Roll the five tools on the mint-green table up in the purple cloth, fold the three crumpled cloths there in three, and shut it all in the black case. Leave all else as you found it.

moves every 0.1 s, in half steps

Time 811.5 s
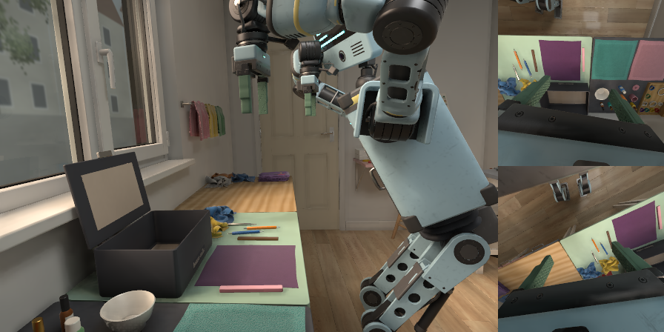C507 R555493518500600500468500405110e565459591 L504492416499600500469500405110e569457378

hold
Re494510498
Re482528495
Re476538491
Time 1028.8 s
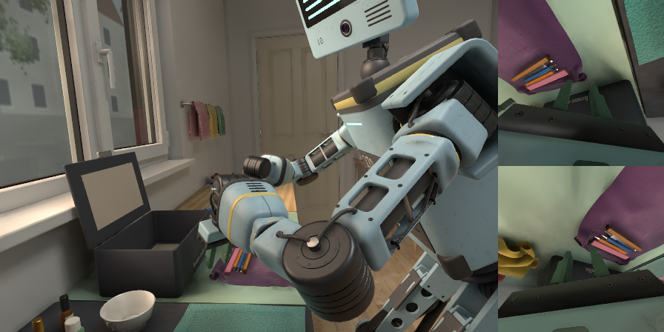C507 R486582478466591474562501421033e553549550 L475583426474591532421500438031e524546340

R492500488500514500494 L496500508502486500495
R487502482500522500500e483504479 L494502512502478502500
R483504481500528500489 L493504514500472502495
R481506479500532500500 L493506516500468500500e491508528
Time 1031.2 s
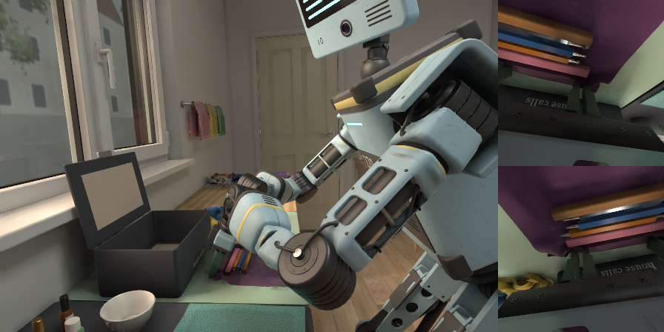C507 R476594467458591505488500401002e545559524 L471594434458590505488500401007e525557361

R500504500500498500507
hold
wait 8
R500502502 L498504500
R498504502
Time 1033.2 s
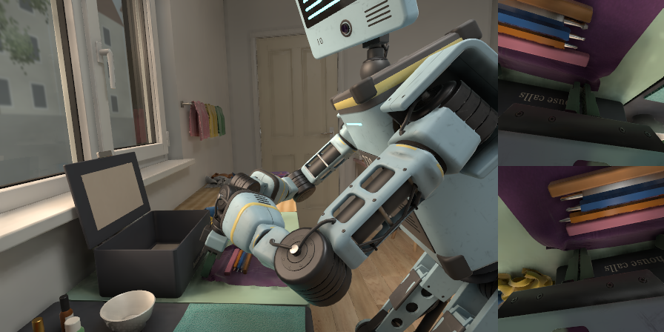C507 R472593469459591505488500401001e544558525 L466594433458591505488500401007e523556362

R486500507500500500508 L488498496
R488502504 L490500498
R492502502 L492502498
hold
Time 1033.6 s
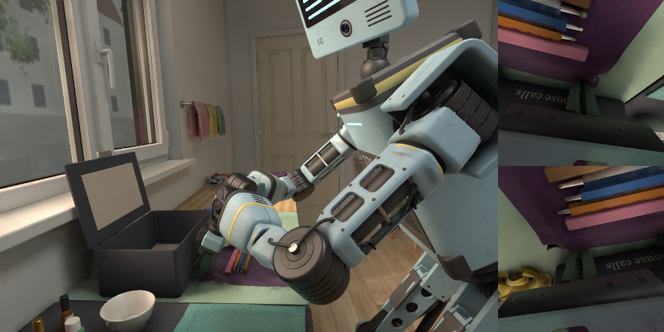C507 R469594470459591505488500401008e543557524 L463594433458591505488500401007e523555362

hold
R500502500
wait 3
R500494502 L500498500500500500503
R500488504500500500505 L500496498500498500507
R500480508500500502500 L500492498
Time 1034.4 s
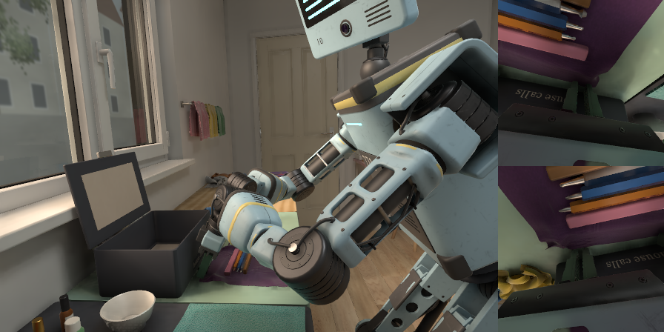C507 R469593471459591505488500401008e543557525 L464594433458591505488500401014e523555362

R504480510500500502512 L502492496500500500506
R511486516 L502496494
R515494519500500500509 L502500494498500500506
R521500523 L502502494
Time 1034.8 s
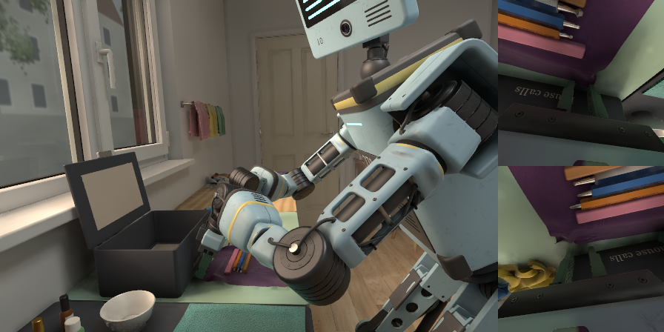C507 R471589474458590505488500401030e544557528 L464593431458590505489500401026e523555361

R523500523500500500506 L500502494500500500504
R519502517
R512504510 L500502498
R504508504 L500504500
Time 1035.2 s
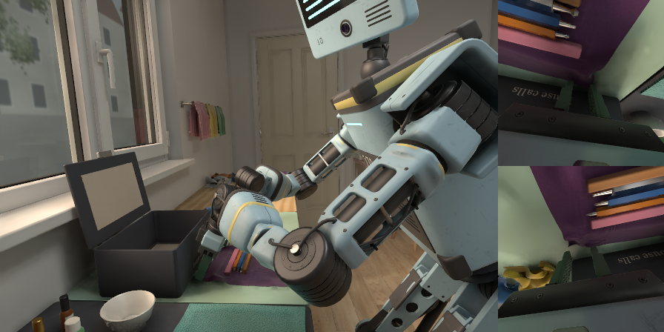C507 R475590477457590505488500401036e547558532 L464593431458590505489500401030e523555361

R500512500 L500506500
R500518500 L502506500
R502518500 L502506500
R500514500 L500504500
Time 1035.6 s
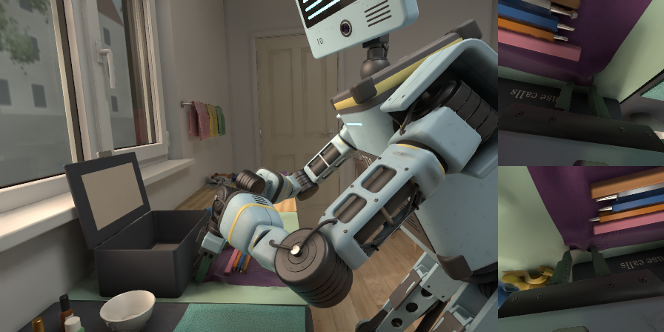C507 R475592478458590505488500401036e549559532 L464594431458590505489500401030e523555360

R500510500 L500504500
hold
R500504500
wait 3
R500506500 L498504500
L498506500
hold
R498506500
hold
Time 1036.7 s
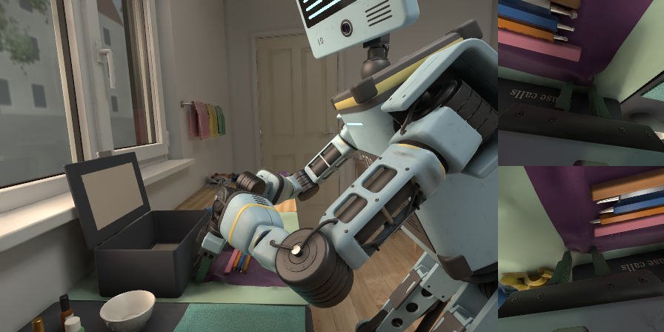C507 R475594478457590505488500401036e549559532 L464594431457590505489500401030e523555361

R498508500500500498492 L498508502500500498494
R500506498
R500506496500500498490 L500506504500500500490
R498508494500500500494 L500508504
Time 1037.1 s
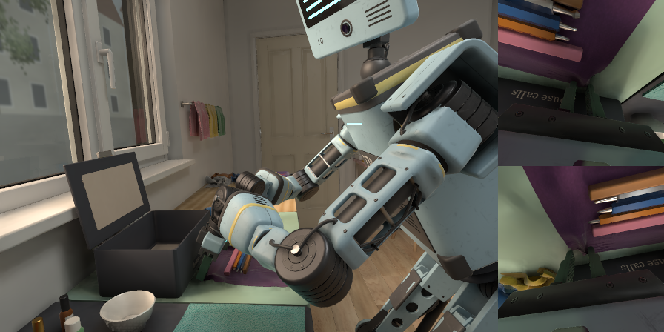C507 R475594477458590505488500401023e548559531 L464594431457590505489500401019e523555361

R498508494500500500490 L500508504500500498495
R500506494 L500508504500500498500
R500506494500500498495 L498508502500500498495
R500508494 L500508504
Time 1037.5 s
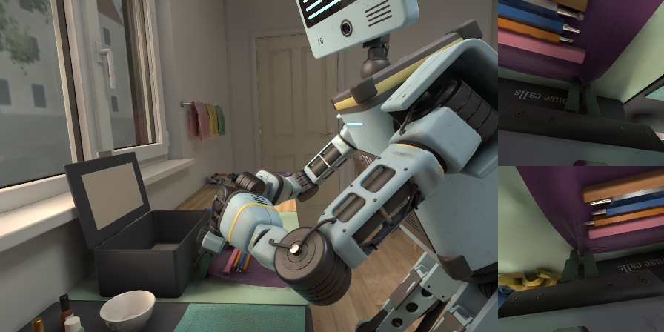C507 R475594476457590505488500401011e548559530 L464594432458591505488500401009e523555362

R500508496500500498496 L500508502500500500497
R500508496 L500508504
R500508496 L500508502
R500508494 L500508502
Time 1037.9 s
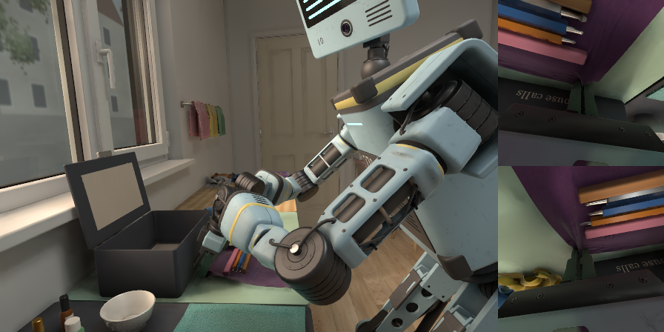C507 R475594475457590505488500401006e548559529 L464594433457590505488500401003e523556362

R500508496500500500495 L500508502
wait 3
R500508500500500498500
hold
hold
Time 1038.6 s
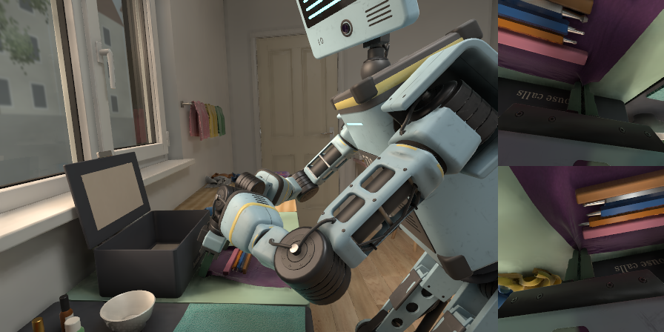C507 R474594474457590505489500401002e547559529 L464594433457590505488500401003e523556363

R502504500500500500500 L502502500500500502500
R504498500500500504500 L506496500500500504500
R506492502500500508500 L510488498500500508500
R508484502500500512500 L514480497500500512500
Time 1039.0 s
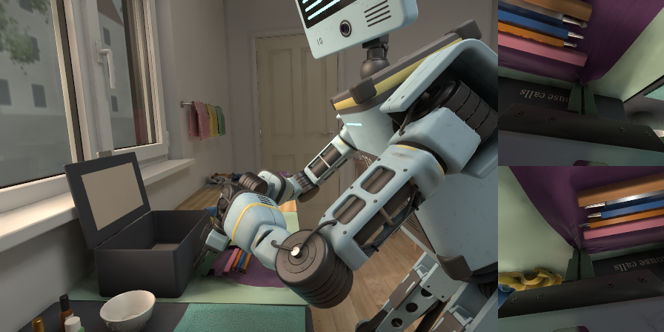C507 R475592474453588505489500401002e548560530 L465593433453588506488500401003e524556361

R510480500503500516500 L516478497501498516495
R510480500503500518500 L518478497501498518500
R512484502503500518500 L518480497501500518500
R514484501501500518500 L518480497503500518500
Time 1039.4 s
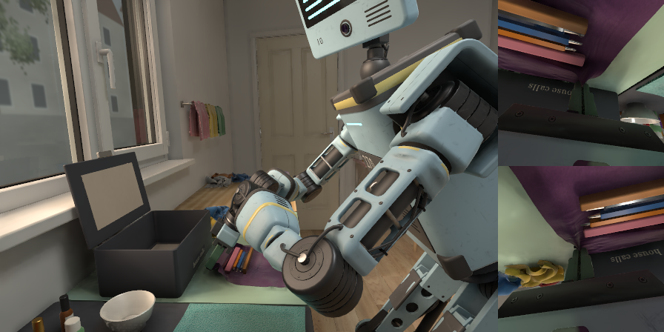C507 R478588474442581507489500401002e552561533 L469588432442581506489499401002e526558358

R516486501501500518500 L518482497503500518500
R518488499503500516500 L522484497501500518500
R518490499503500516500 L524488497501500516500
R520490499503500516500 L526488495503500514500
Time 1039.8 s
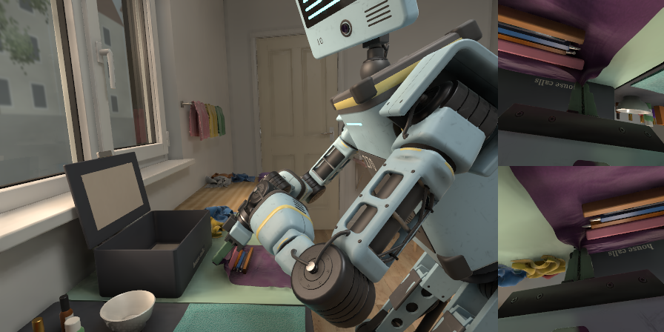C507 R481586474434575508489500401002e556563535 L473585432433574507489500401002e529560355

R520492497501500514500 L524490495502500512500
R518494497500500512500 L522494497500500512500e508502488
R514496499500500508500 L516496497500500508500
R510498502500500504500 L512498498500500506500
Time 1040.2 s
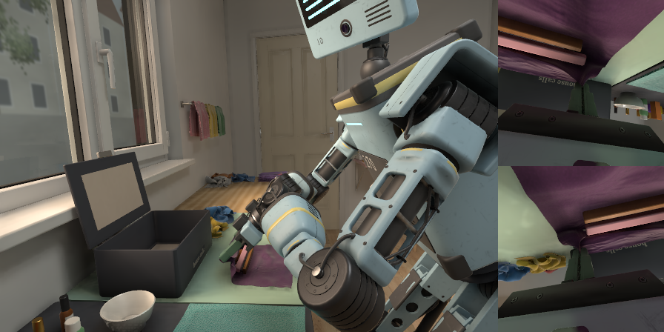C507 R485584474427568508489499401002e559564537 L478583431427568508489500401002e531560352

R504500502
hold
hold
R500500500 L500500500
R500500500502502502500 L500498500
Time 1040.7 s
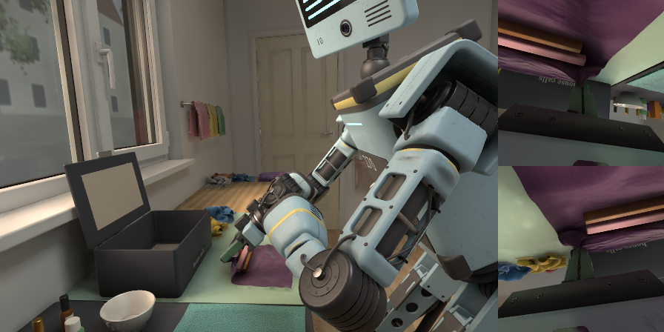C507 R486584474427568508489500401002e560564537 L479583431427567508489500401002e532561352

R500498500502502506500e498496502 L502496500500500504500
R502496500500500508500e502498506 L502496500500500508500
R504492500500500512500e506502508 L504494500500500512500
R504492500503500514500 L504492498501500514500
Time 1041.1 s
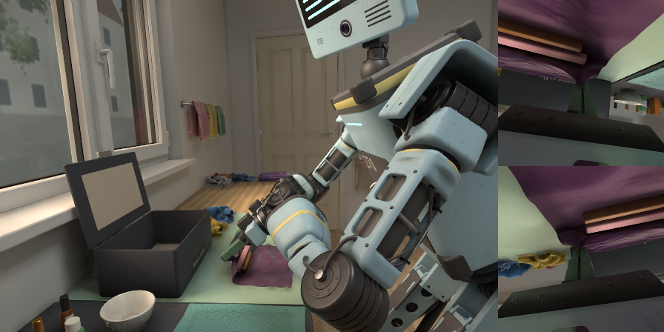C507 R486584474423563509488500401002e560564538 L479582431423563509489500401002e532561351

R504490500503500516500 L504492498501500516500
R504490500503500516500 L506492498503500516500
R504490500503500516500 L506490498503500516500
R504490500503500516500 L504490500501500516500
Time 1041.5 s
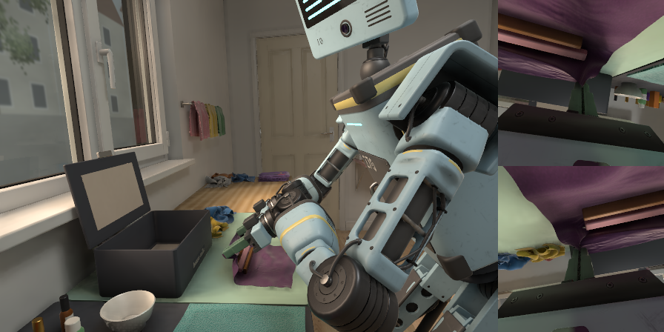C507 R487581474416553510488500401002e562565538 L480579431415553510489500401002e534562350

R504490500503500516500 L504492500501500516500
R504490500503500516500 L506492500503500514500
R504492498501500514500 L506492498502500512500
R504492500500500512500 L504492498500500512500
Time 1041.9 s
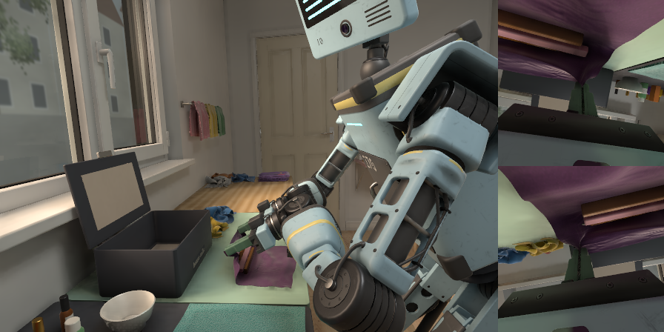C507 R488579474411544511488500401002e565566539 L481578431411545510489500401002e536563349

hold
R500498500502502504500 L500498500500500504500
R500500500 L500500500
R500500500500500500500
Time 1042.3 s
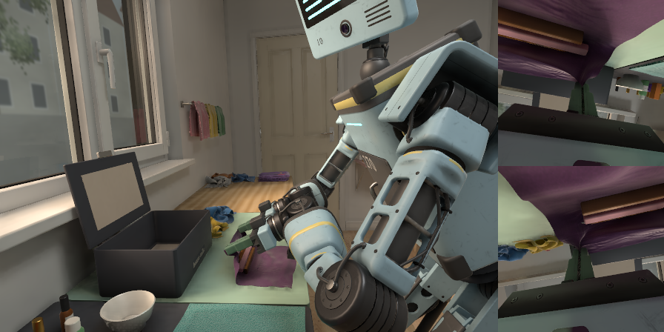C507 R488579473409540512488501401002e565567539 L482577431409541510488500401002e537564348

hold
hold
hold
hold
hold
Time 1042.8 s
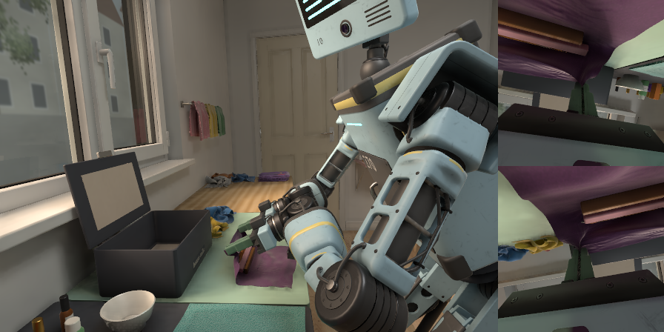C507 R488579474409541511488501401002e565566539 L482577431409541510488500401002e537564348

hold
hold
hold
hold
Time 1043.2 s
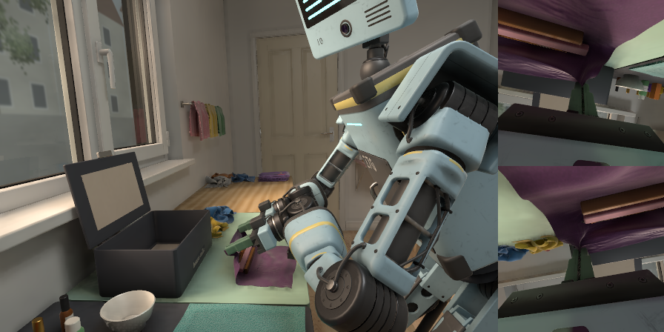C507 R488579474409541511488501401002e565566539 L482577431409541510488500401002e537564348

hold
hold
hold
hold
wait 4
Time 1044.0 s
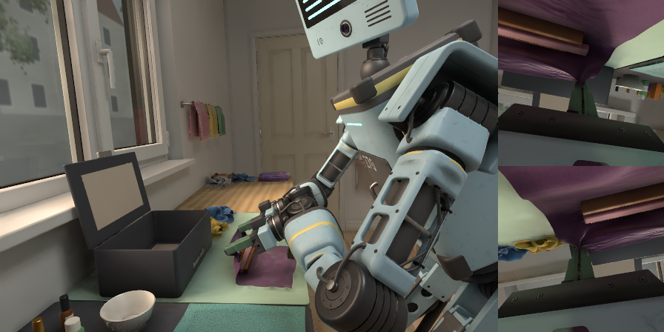C507 R488579474409541511488501401002e565566539 L482577431409541510488500401002e537564348

hold
hold
hold
hold
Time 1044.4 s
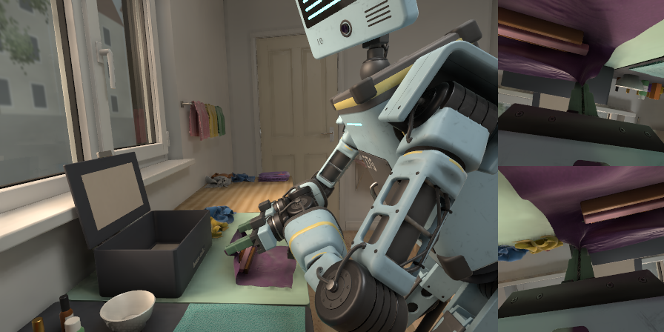C507 R488579474409541511488501401002e565566539 L482577431409541510488500401002e537564348

hold
hold
hold
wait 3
R506500500 L506500498
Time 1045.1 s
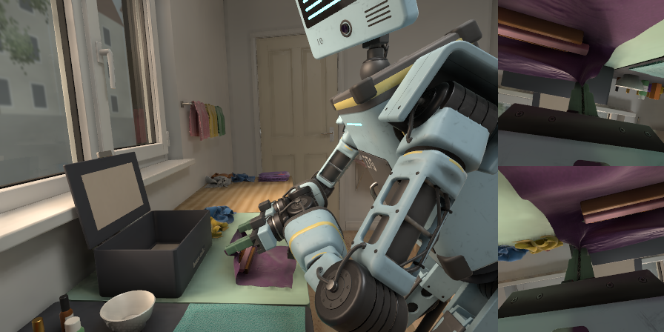C507 R488579474409541511488501401002e565566539 L482577431409541510488500401002e537564348

R512500500 L512500498
R518502499 L518502497e502498496
R522502499 L522502497
R526502499498500500500e510500506 L526502497
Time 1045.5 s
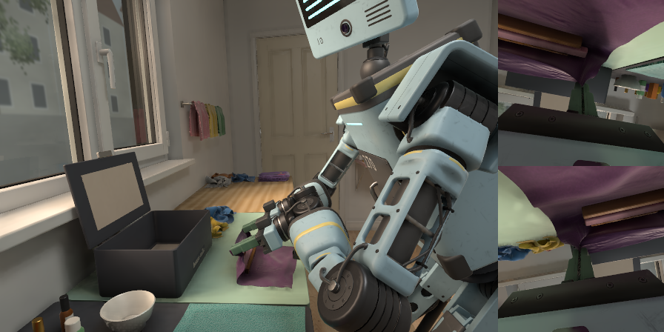C507 R492579473409541511488500401002e567567539 L486578430409541510488500401002e538564348

R528502497 L528504497
R526502497 L526504497
R526504497 L526508495
R526508499 L526510497
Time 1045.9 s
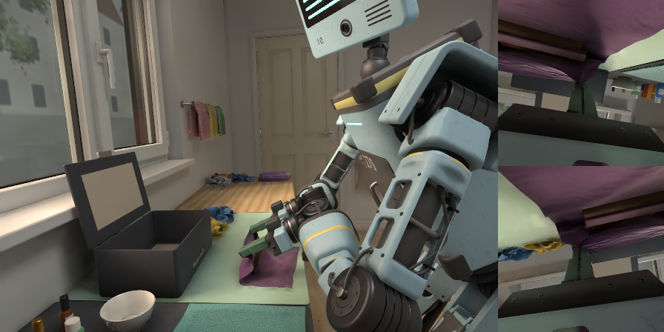C507 R497579472409541511488500401002e570568540 L491579430409541510488500401002e541566347

R526510499 L526512497
R524512497 L524514497
R524514497 L524516495
R522514497500500498500e510502504 L524516497500500498500e508504496
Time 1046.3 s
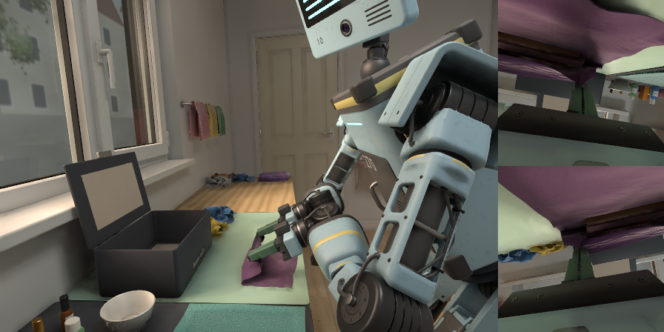C507 R502582472409541511488500401002e574569540 L496581429409541511488500401002e544567346

R522514499500500496500e508502504 L522518497
R520514499500500496500e508502502 L518516497500500496500
R516514499 L518516497
R510510500500500498500 L512510498
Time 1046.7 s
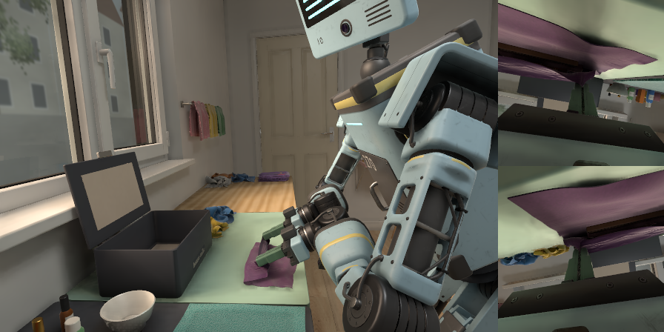C507 R507585471410543510488500401002e575570540 L501585429410543511488500401002e546568346

R506508500 L508508498498500498500
R504504500
L500502500
hold
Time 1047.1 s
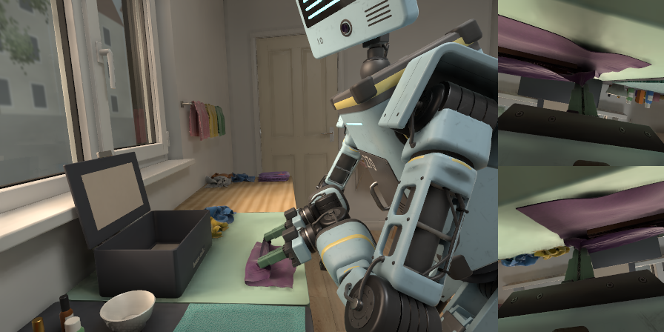C507 R507586471410543510489500401002e576570540 L502586428411544511488500401002e547568346

hold
hold
hold
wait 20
R498496500500500498500 L498494500500498498500
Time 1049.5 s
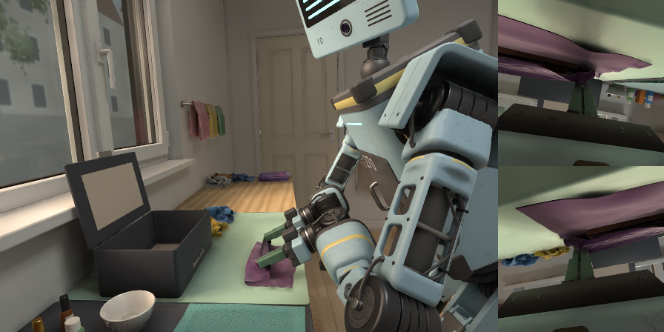C507 R507586471411544510489500401002e576570540 L502586428411544511488500401002e547568346

R496490500500500496500 L496488500500498496500
R492484500500500494500 L494482500500500494500
R490482500500502492500 L492478500500500494500
R486480501500502492500 L488478502500500492500
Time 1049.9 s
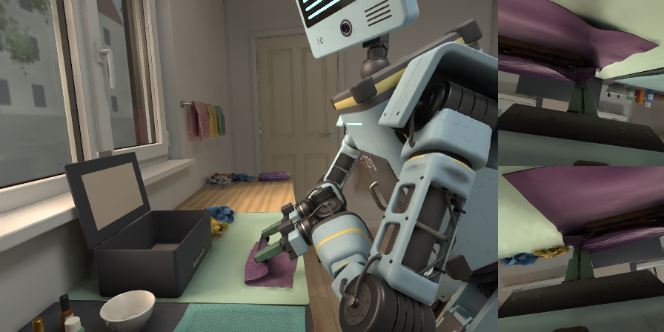C507 R506583471413548511488500401002e574570539 L500582429413548510489500401002e545568346

R484482501498500490500 L486478503500500490500
R484484503497500486500 L482480503498500488500
R484486503499500484500 L482484503497500486500
R482488503499500484500 L482484503497500484500
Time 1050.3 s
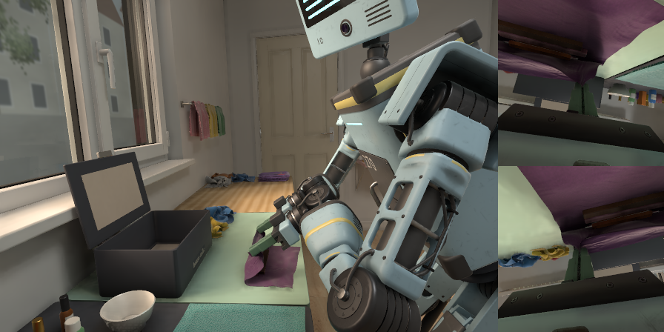C507 R502579472418557510488500401002e570569538 L496578429418556509489500401002e541567349

R480488501497500484500 L480484501499500482500e472488511
R478488503497500484500e468488493 L478486503499500482500e472486511
R476490503497500482500 L474488503497500484500
R476492503499500484500 L476490503497500486500
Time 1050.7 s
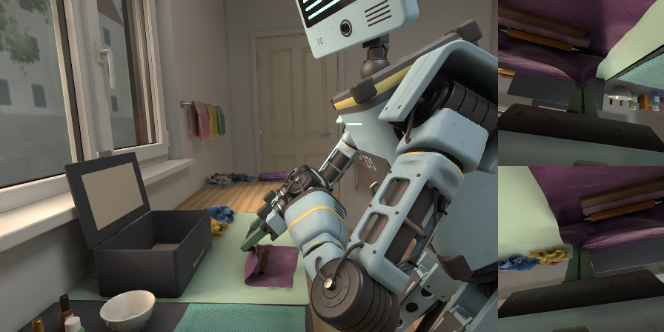C507 R498577472425565509488500401002e563567536 L492575430425565509489500401002e536564352

R480496503500500488500 L478494501498500488500
R486496503500500492500 L484496501500500490500
R490496500500500494500 L490498500500500494500
R494498500 L494498500
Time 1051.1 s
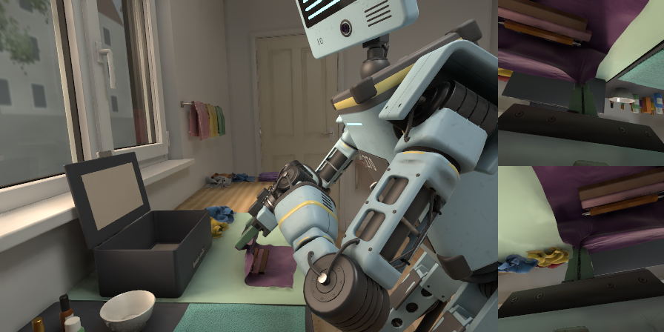C507 R494576472430571509488500401002e560566535 L489574430430571508489500401002e534563353

hold
L500500500
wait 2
R498502500498500498500 L496502500500500498500
R494504500498500496500 L492504500500500496500
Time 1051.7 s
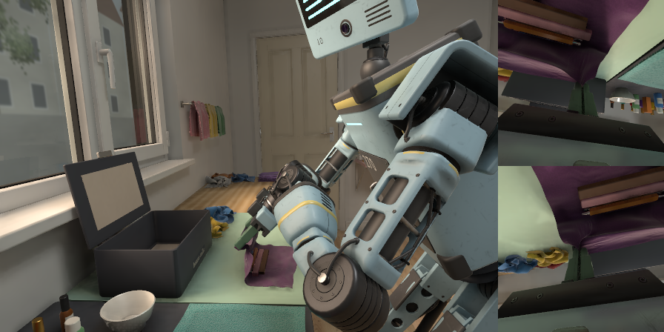C507 R494576473430571508488500401002e560566535 L488574430430571508489500401002e533563353

R490506502500500494500 L488506502500500494500
R486506501500500494500 L484508503498500494500
R484508501500500492500 L482510501498500492500
R486510503500500492500 L482510503500500492500
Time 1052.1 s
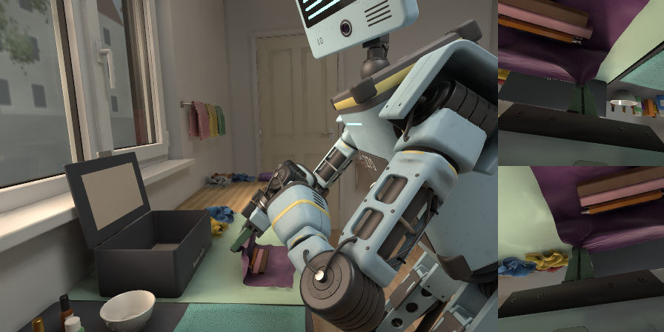C507 R491578473434574508488500401002e558565534 L485576430434574507489500401002e532562355

R486510503500500492500 L482510503500500492500
R486510503498500492500 L482510503500500492500
R484508501498500492500 L482512501500500492500
R484510501500500492500 L482512501498500492500
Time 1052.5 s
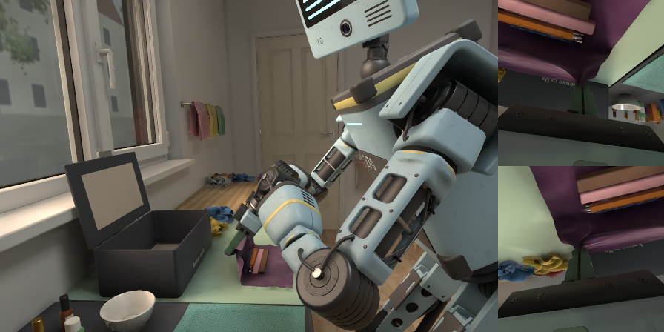C507 R488580473438578507488499401002e557565533 L481579431438578507489500401002e531562356

R486510501500500492500 L484512501498500492500
R486510503500500492500 L484512503500500492500
R486512501498500494500 L484514503500500494500
R486512501498500494500 L484514503500500494500e490492504
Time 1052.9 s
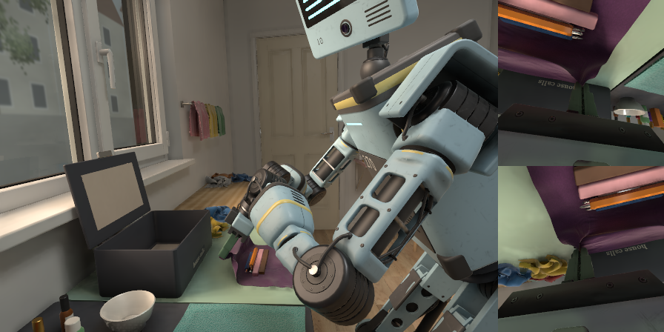C507 R486582473442581507488500401002e555564531 L478581431442581507489500401002e530561357

R488512500500500494500 L484514501500500494500
R486512501500500494500 L482514501500500494500
R486514501500500494500 L484514503498500494500
R486512503500500494500 L484514503498500492500
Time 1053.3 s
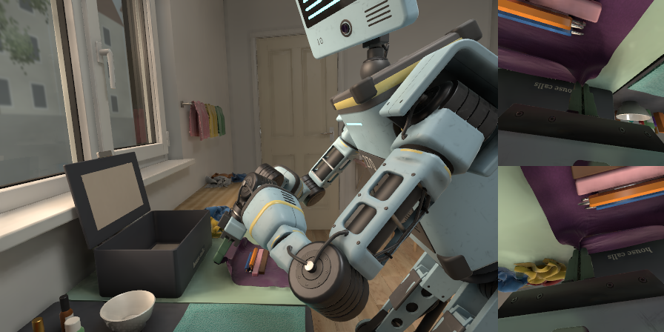C507 R482585473447584506488500401002e554564530 L474585432447584506489500401002e528560359

R488512502500500494500 L486514501500500492500
R488514500500498492500e490492498 L484514501500500494500
R488514500500500492500e490492498 L486516503500500494500
R488514502498500494500 L484516503500500494500
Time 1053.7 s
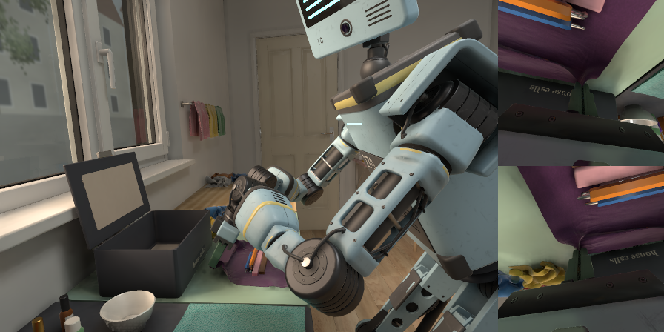C507 R480588474451587506488500401002e552562529 L471588432451587506489500401002e527559360

R488514500498500494500 L486516501500500494500
R488514500500500494500 L486514501500500494500
R488514500500500494500 L486516501
R488514502500500494500 L486516501500500496500
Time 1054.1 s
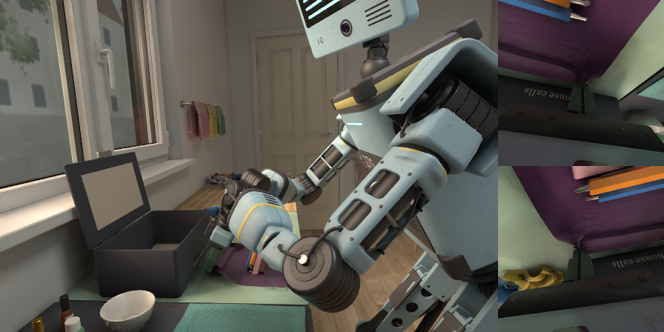C507 R477591474455589505488500401002e550562528 L468591432455589505489500401002e527559362

R490514502500500496500 L488514502498500494500
R492512500500500496500 L488510502
R494508500 L490508500500500496500
R496504500500500498500 L494506500
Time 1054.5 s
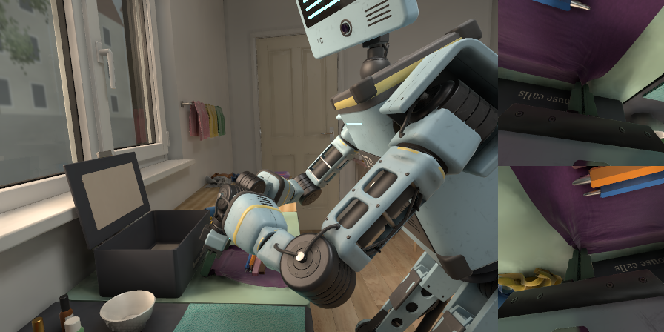C507 R475593474458591505488500401002e549562527 L465594433458591505489500401002e526558364

R498502500
L500502500
hold
hold
R500500500500500500514 L500500500500500500514
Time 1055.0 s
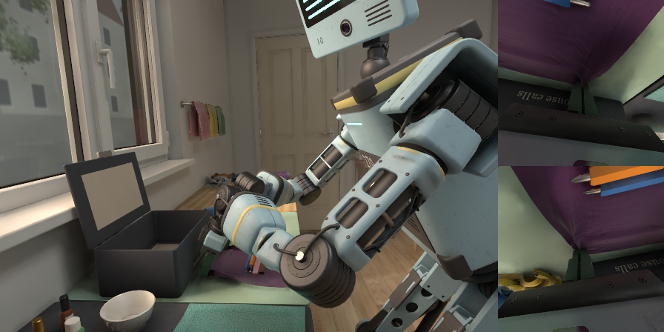C507 R475594474458591505488500401002e549562527 L465594433458591505489500401002e526558364

hold
hold
hold
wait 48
R504484500 L506484498
